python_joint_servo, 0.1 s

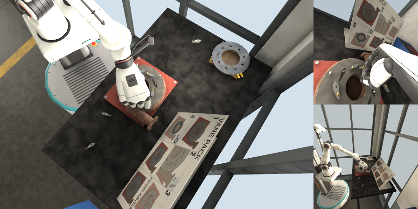R joints -22 13 111 -56 33 64, 657 173 50, 6 2 -100, 97 -23 6, 0, tips 24 50 154, 26 79 157, 9 63 92, -14 60 82, -31 59 74. Torso joints 437. Base. Camera 940 62 881, -27 17 -95, 54 84 0
arm.servo_j([-0.379, 0.232, 1.940, -0.974, 0.573, 1.122])
arm.gripper.move(0.000)
arm.move_thumb(0.024, 0.050, 0.154)
arm.move_index(0.026, 0.079, 0.157)
arm.move_middle(0.009, 0.063, 0.092)
arm.move_ring(-0.014, 0.060, 0.082)
arm.move_little(-0.031, 0.059, 0.074)
torso.move(0.437)
base.move(0.000, 0.000, 0.000)

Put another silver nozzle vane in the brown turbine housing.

arm.servo_j([-0.378, 0.238, 1.943, -0.986, 0.565, 1.141])
arm.move_thumb(0.024, 0.054, 0.153)
arm.move_index(0.027, 0.076, 0.156)
arm.move_middle(0.009, 0.062, 0.095)
arm.move_ring(-0.014, 0.060, 0.083)
arm.move_little(-0.030, 0.058, 0.076)
